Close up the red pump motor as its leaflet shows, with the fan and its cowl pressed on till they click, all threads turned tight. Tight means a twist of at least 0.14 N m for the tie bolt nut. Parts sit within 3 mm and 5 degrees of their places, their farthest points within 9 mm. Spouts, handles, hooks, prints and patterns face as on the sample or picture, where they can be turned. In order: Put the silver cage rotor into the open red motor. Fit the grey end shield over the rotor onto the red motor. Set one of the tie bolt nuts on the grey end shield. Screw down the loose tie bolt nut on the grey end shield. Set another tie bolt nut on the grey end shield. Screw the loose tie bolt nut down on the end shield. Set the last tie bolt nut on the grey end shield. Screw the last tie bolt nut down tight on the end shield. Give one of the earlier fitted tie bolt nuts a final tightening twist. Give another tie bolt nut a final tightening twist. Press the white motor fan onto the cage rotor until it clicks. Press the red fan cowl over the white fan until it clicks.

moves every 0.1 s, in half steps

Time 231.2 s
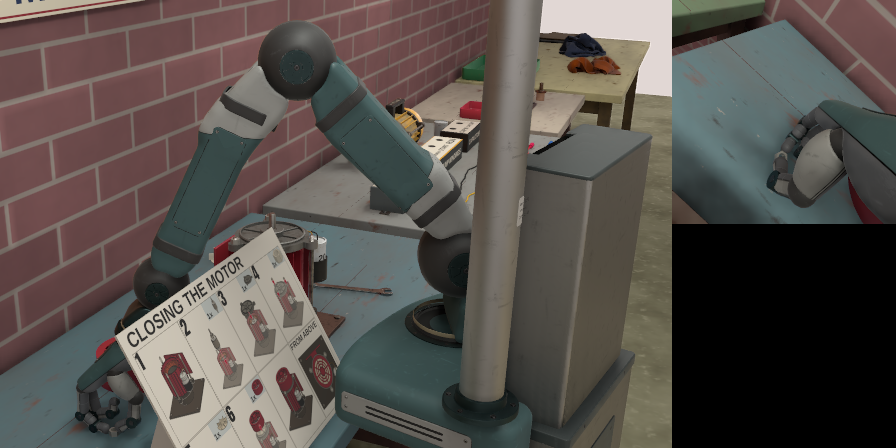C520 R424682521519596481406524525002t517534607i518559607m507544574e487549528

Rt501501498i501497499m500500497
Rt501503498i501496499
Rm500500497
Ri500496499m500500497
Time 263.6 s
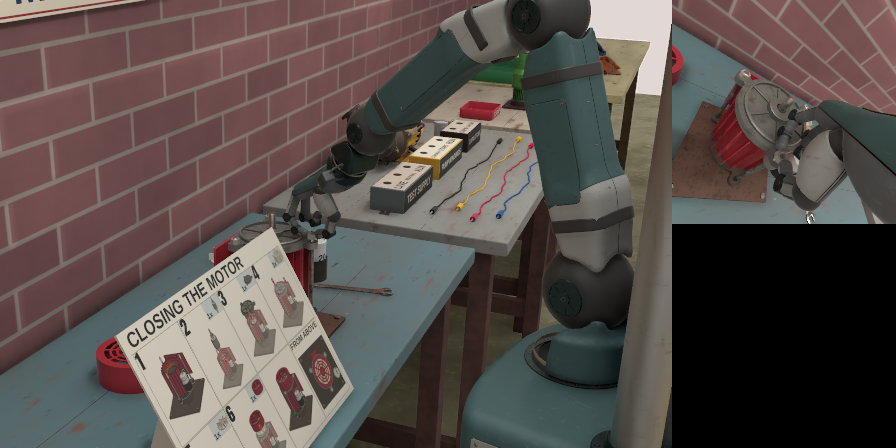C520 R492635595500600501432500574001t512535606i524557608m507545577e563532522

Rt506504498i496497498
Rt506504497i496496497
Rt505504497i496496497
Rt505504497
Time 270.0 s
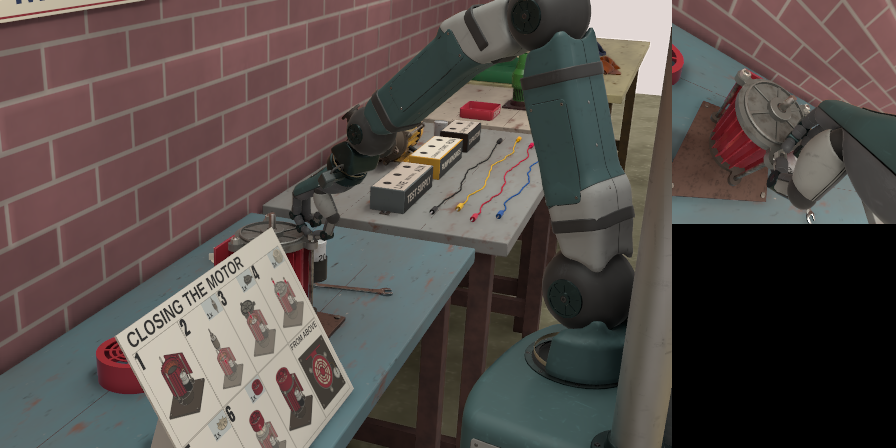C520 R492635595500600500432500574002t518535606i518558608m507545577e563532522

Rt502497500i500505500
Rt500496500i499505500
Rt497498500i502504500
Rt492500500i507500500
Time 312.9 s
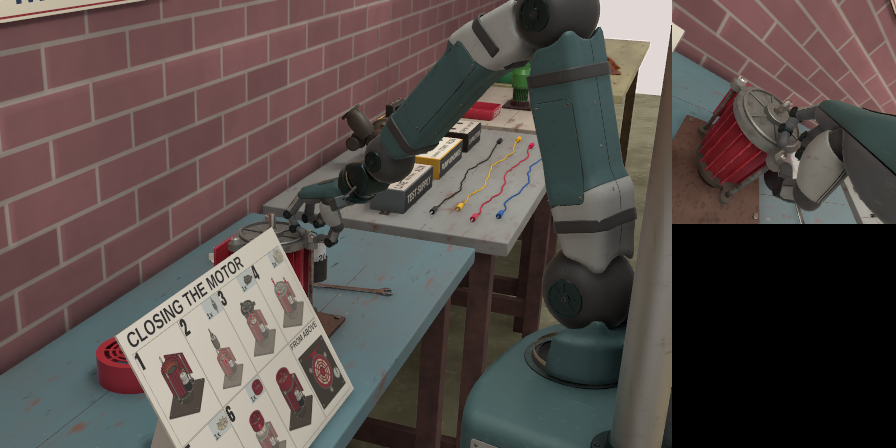C520 R492635595485598516434478572004t509533606i527560607m506544570e565531520

Rt501505500i499494499
Rt505507499i496493498
Rt506506499i496494498
hold
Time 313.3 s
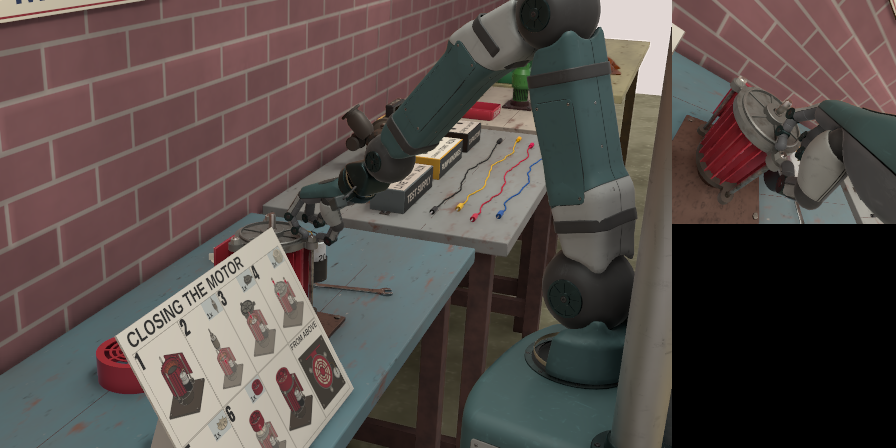C520 R492635595485597517434478572000t509536607i526556607m506544570e565531520

Rt506504498i497496498
Ri496496497
Rt507504498i496496497
Ri496496497
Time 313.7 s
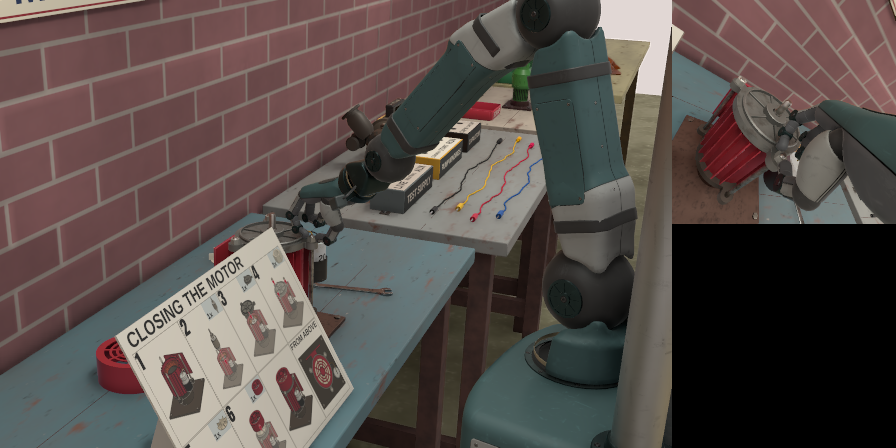C520 R492635595485598517434478572000t512535607i524557608m506544570e565531520

Rt507505497i496496497
hold
Rt506505497i498495497
Rt503499499i498500499
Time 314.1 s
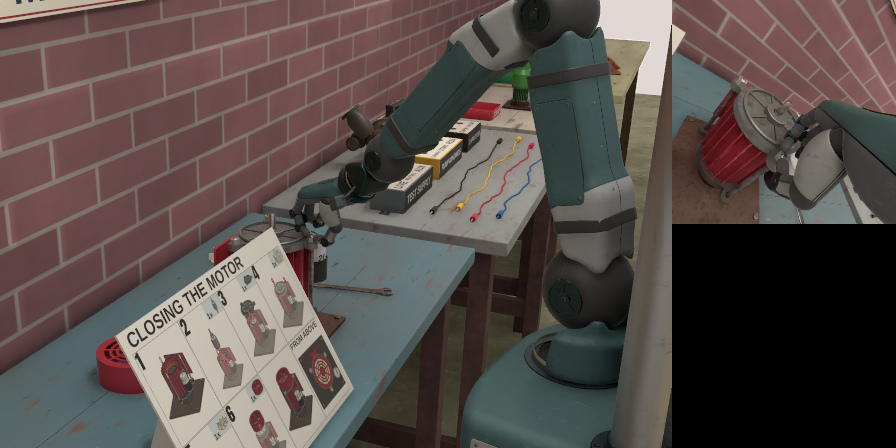C520 R492635595485598516434478572002t516534607i519558608m506544570e565531520

Rt503499499i499502499
Rt502497499i499504499
Rt500498500i501504500
Rt495499500i505502500
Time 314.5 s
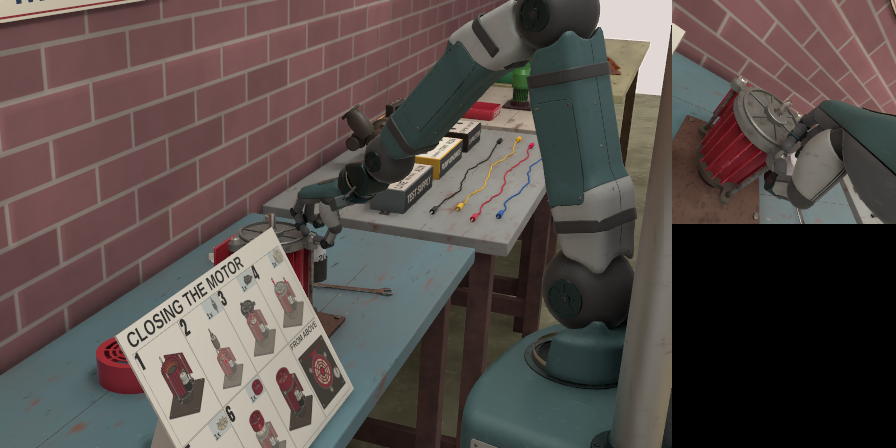C520 R492635595485598516434478572006t518531606i518562607m506544570e565531520

Rt491501501i509498500
Rt489502501i509496500
Rt493503500i505496499
Rt499505499i500495499
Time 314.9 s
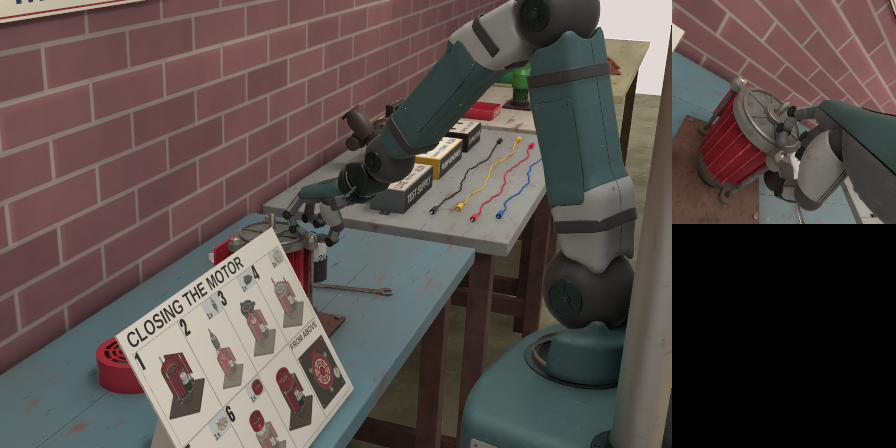C520 R492635595485598516434478572004t508533606i528560608m506544570e565531520

Rt504507498i497493498
Rt505507498i496493498
Rt505504499
Rt505504499
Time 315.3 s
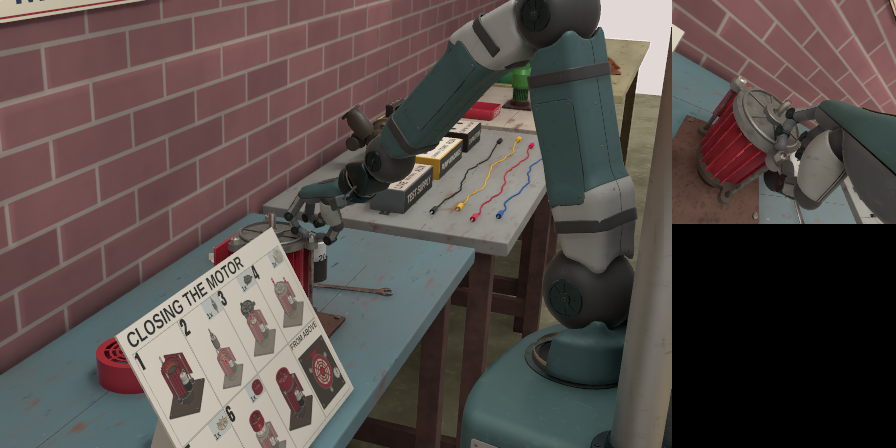C520 R492635595485598517434478572000t510536607i527555607m506544570e565531520

Rt505504498i496496497
Rt506504498
Rt506504497i495497497
Rt507504497i496496497
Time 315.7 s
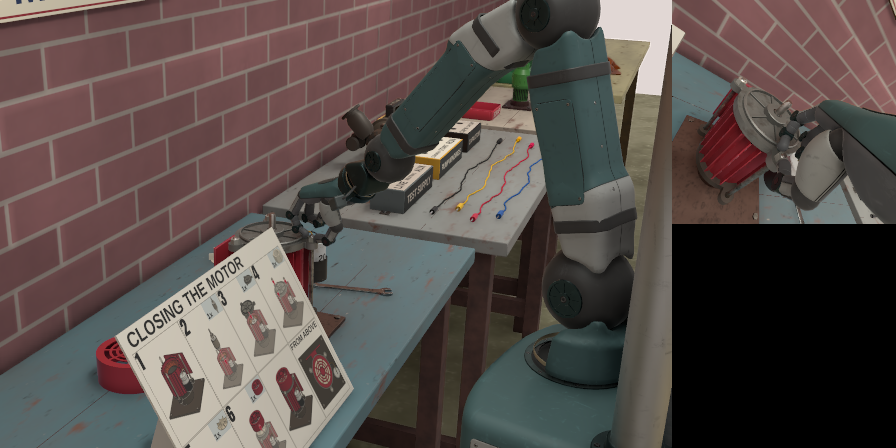C520 R492635595485597517434478572001t513535607i523557607m506544570e565531520

Rt506504497i496496497
Rt506505497
Ri499495498
Rt502499500i499501500
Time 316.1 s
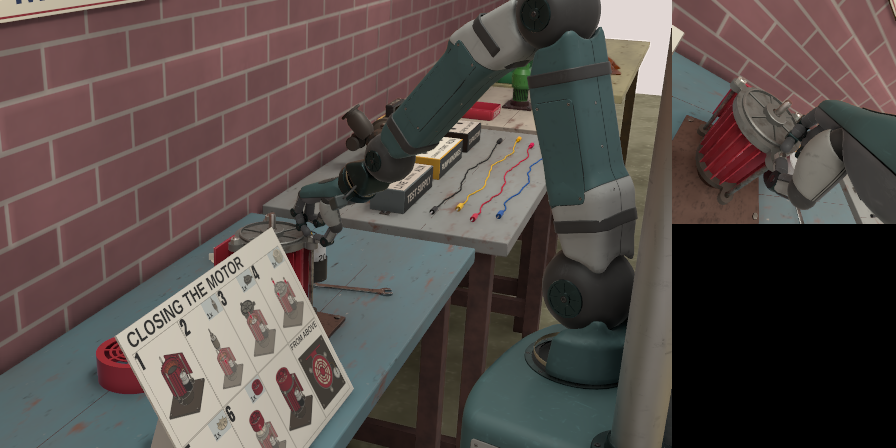C520 R492635595485597517434478572002t518534606i519558607m506544570e565531520

Rt502498500i499504500
Rt501497500
Rt497498500i503503500
Rt492500500i508500500
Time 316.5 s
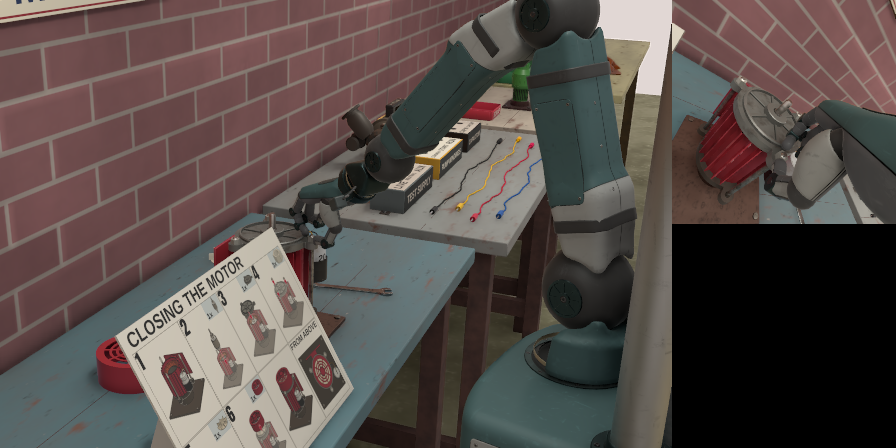C520 R492635595485598516434478572006t517531606i520562607m506544570e565531520

Rt489502500i510497500
Rt491503500i507496500
Rt496504500i502495500
Rt502506499i498494498
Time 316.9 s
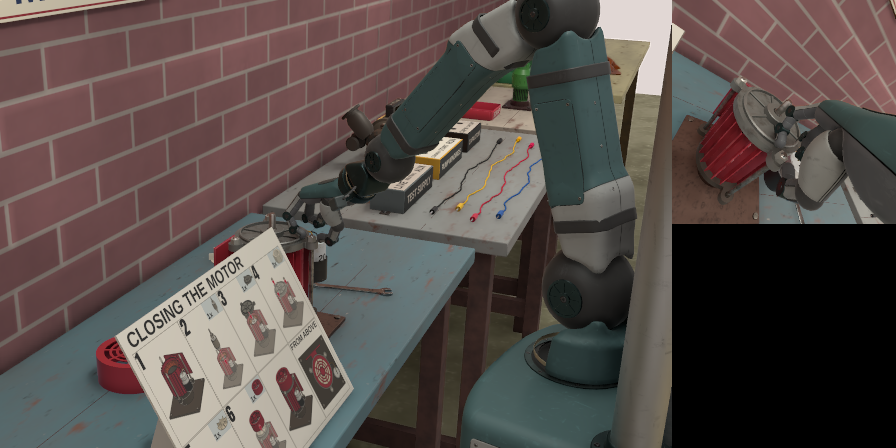C520 R492635595485598516434478572001t507535606i528557607m506544570e565531520

Rt505507499i495493498
Rt505505499
Rt505504499
Rt506504498
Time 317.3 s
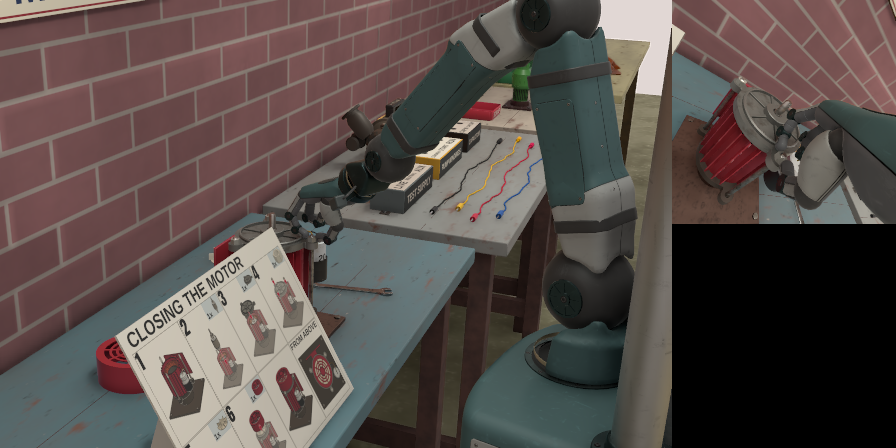C520 R492635595485597517434478572000t509536607i526556608m506544570e565531520

Rt507503497i497496497
Rt507503497i496496497
Rt508504497i496496497
Rt508505498i496496497
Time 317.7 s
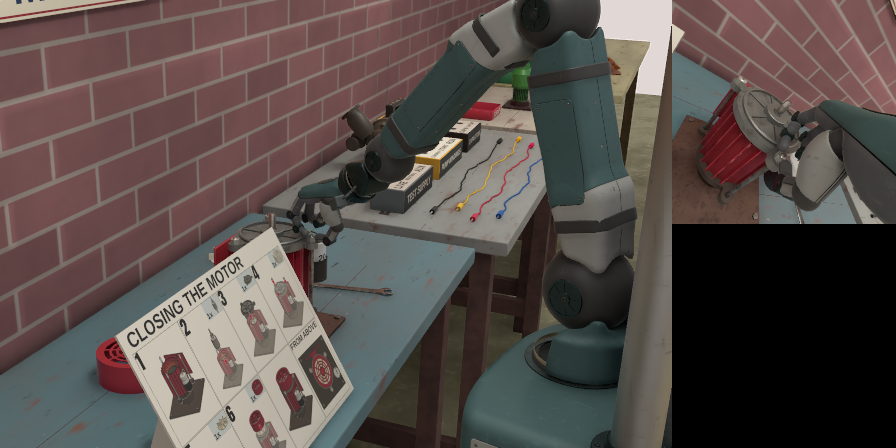C520 R492635595485598516434478572001t512535607i522558608m506544570e565531520

Rt508505498i496495497
hold
Rt504499499i498500499
Rt504499499i500503499
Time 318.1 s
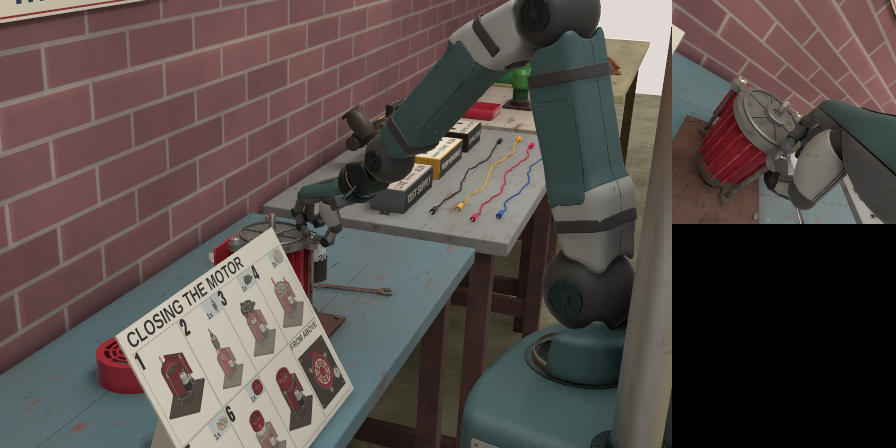C520 R492635595485598516434478572003t517533607i518559608m506544570e565531520

Rt503498499i500504499
Rt499498500i502503500
Rt494499500i506501500
Rt489501500i509498500
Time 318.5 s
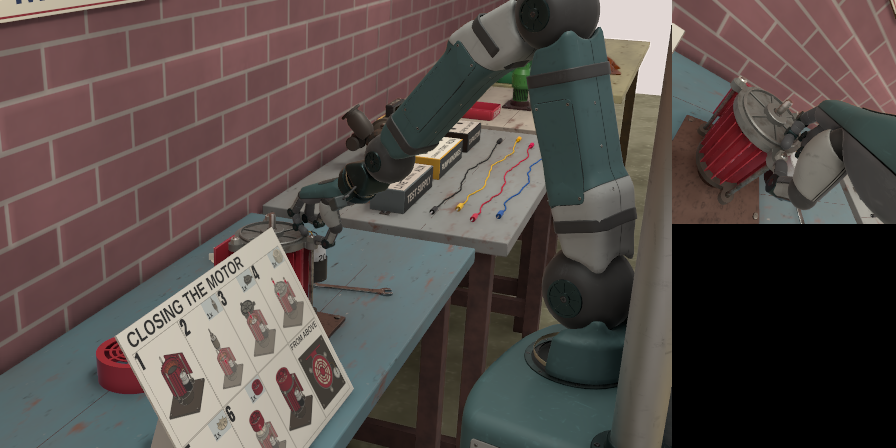C520 R492635595485598516434478572007t517531606i521562608m506544570e565531520

Rt489502500i508496500
Rt494503500i504496500
Rt500505500i499494499
Rt504507499i496493498
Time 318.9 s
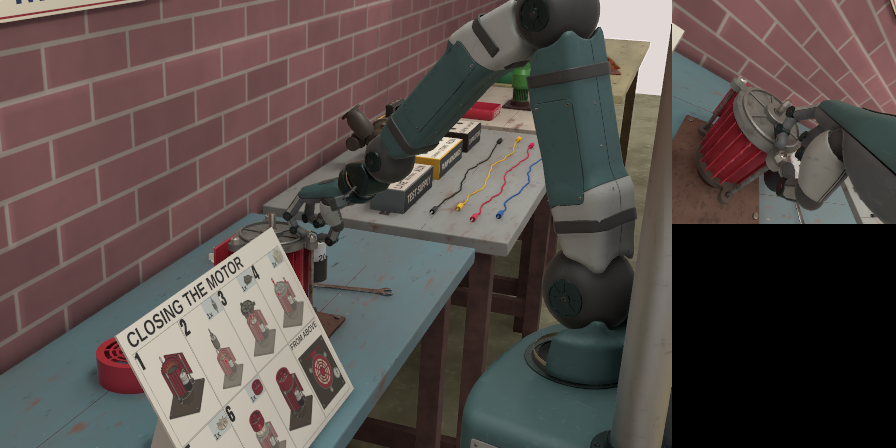C520 R492635595485598516434478572000t508536606i527556607m506544570e565531520

Rt505507498i496493497
Rt505504499i497496499
Ri497496498
Rt506504498
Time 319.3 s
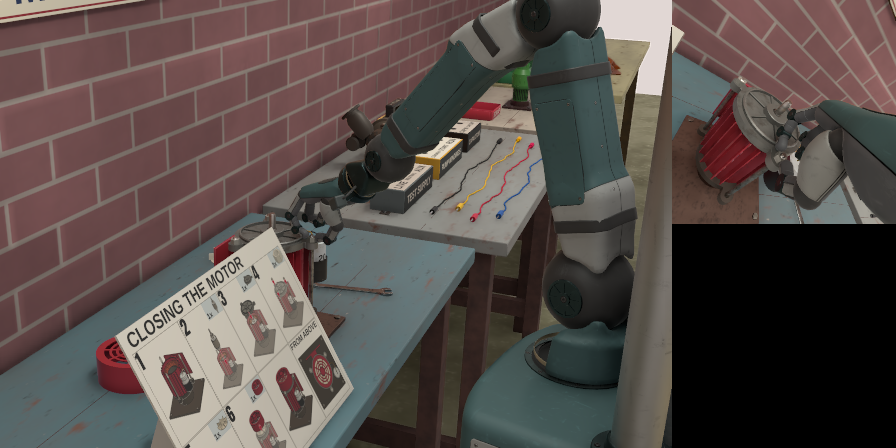C520 R492635595485597517434478572000t510536607i525556608m506544570e565531520

Rt506504497i496497497
Rt507504497
Rt507504497i496496497
Rt508505497i497495497
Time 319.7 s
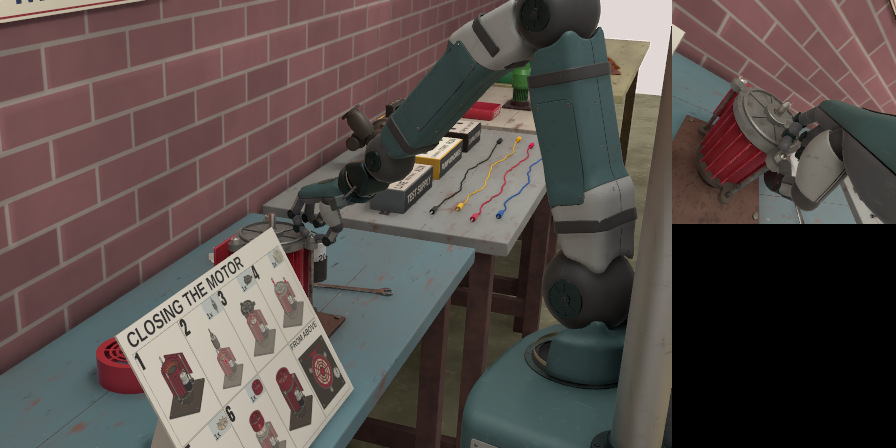C520 R492635595485598516434478572001t513535607i521558608m506544570e565531520

hold
hold
Rt503503498i499497498
Rt503500499i499501499
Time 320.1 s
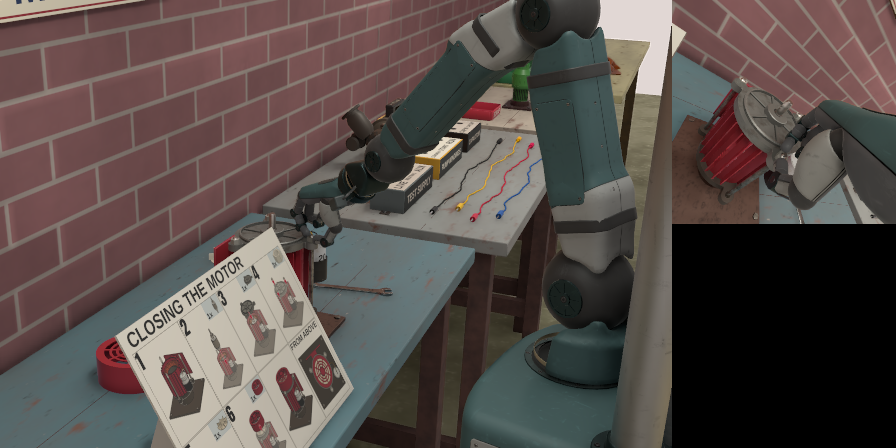C520 R492635595485598516434478572002t517534607i518559608m506544570e565531520

Rt502497499i499504499
hold
Ri500503500
Ri501501500
Rt499500500
Rt499500500i499500500
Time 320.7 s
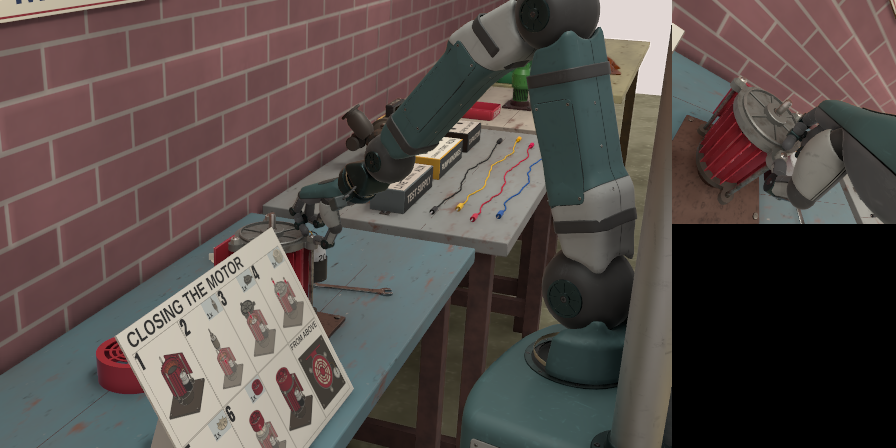C520 R492635595485598516434478572007t518531606i519563607m506544570e565531520

Rt499499500i499501500m500500503
Rt500499501m500500505
Rm500500502
R500502500t500499500i500501500m500500502
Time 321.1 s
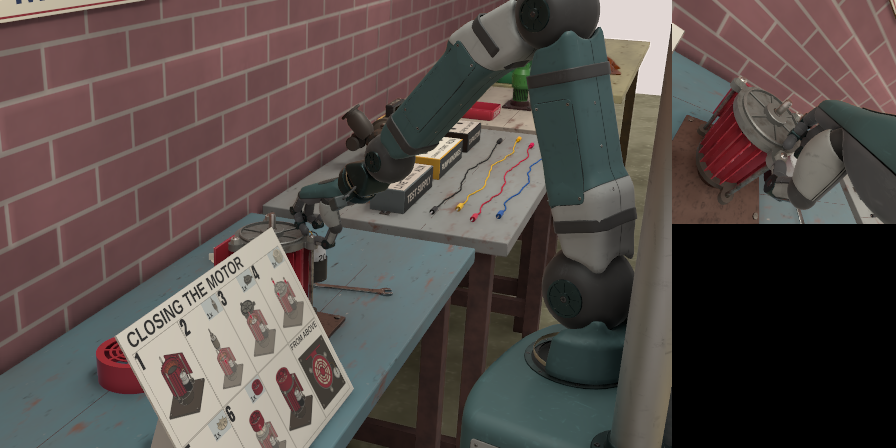C520 R492635595485598517434478572009t518530606i518564607m506543573e565531520

R499508502t500499500
R499508502
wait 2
Rt500504501i500496500
hold
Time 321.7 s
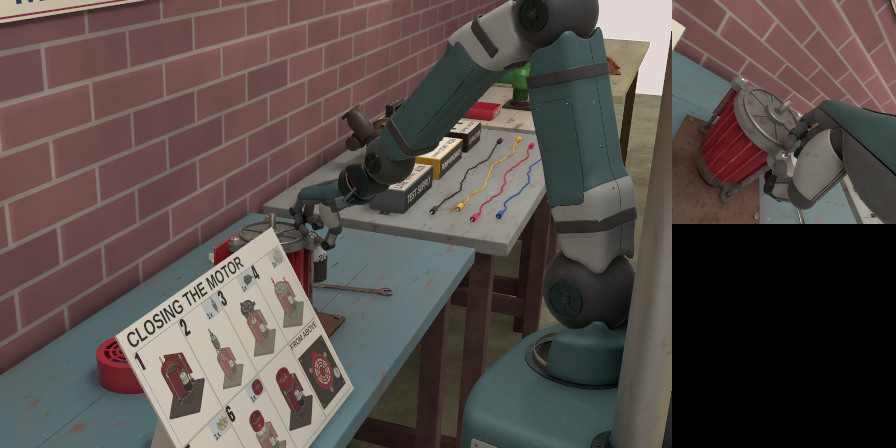C520 R492636595485597517434478572008t518530605i518564607m506543574e565532521

Ri500496500
R499506502i500496500
Rt500502501i500496500
Rt500499501i500499500
Ri500498499m500500499
Rt501502499i501497498m500500497
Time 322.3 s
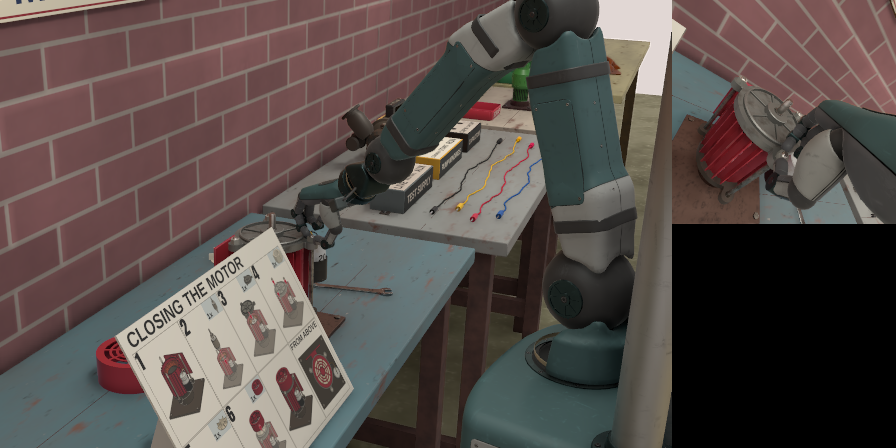C520 R492636595485597517434478572004t517532605i518560608m506543574e565531521

hold
Rt501503500i501496499m500500497
Ri500496499m500500497
Rm500500497
